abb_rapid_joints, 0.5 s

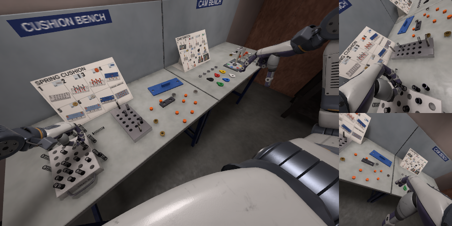R joints -13 69 64 116 83 -106 7, 351 -515 338, 0 0 -100, 100 0 0, 96, tips 15 -12 123, 23 106 124, 6 106 125, -10 41 66, -21 39 60. L joints 40 62 -39 125 63 -71 21, 481 227 146, -2 -1 -100, -86 50 1, 8, tips 15 -35 124, 24 -57 126, 6 -58 125, -10 -40 59, -21 -40 54. Torso joints 719. Base. Camera 119 -32 587, 59 -27 -76, -41 -91 0
T_ROB_R: MoveAbsJ [-13.5,69.4,64.3,115.7,83.2,-106.3,7.2], vmax, fine, tool0;
T_ROB_R: g_MoveTo 96.0;
T_ROB_R: Set_thumb [15.1,-12.3,123.0];
T_ROB_R: Set_index [23.2,105.5,124.3];
T_ROB_R: Set_middle [5.9,106.3,125.3];
T_ROB_R: Set_ring [-10.4,40.6,66.5];
T_ROB_R: Set_little [-21.1,38.5,59.9];
T_ROB_L: MoveAbsJ [40.2,62.2,-38.6,124.7,63.3,-71.4,21.0], vmax, fine, tool0;
T_ROB_L: g_MoveTo 7.9;
T_ROB_L: Set_thumb [14.9,-34.7,124.1];
T_ROB_L: Set_index [23.9,-56.9,125.9];
T_ROB_L: Set_middle [6.0,-58.4,124.9];
T_ROB_L: Set_ring [-9.5,-40.1,58.7];
T_ROB_L: Set_little [-21.2,-39.7,53.9];
Set_torso [719.1];
Set_base [0.0,0.0,0.0];

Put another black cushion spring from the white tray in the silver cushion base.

T_ROB_R: Set_thumb [14.9,-12.0,123.1];
T_ROB_R: Set_index [23.1,105.7,124.2];
T_ROB_R: Set_middle [6.0,106.3,125.3];
T_ROB_R: Set_ring [-10.5,40.9,66.7];
T_ROB_R: Set_little [-20.7,38.5,59.7];
T_ROB_L: MoveAbsJ [52.7,36.8,-48.2,107.2,55.9,-81.8,24.6], vmax, fine, tool0;
T_ROB_L: g_MoveTo 0.0;
T_ROB_L: Set_thumb [16.4,-47.8,119.9];
T_ROB_L: Set_index [22.0,-48.4,123.0];
T_ROB_L: Set_middle [6.3,-51.8,122.2];
T_ROB_L: Set_ring [-9.6,-41.0,57.0];
T_ROB_L: Set_little [-21.3,-40.7,51.9];
Set_base [-0.1,0.1,0.0];
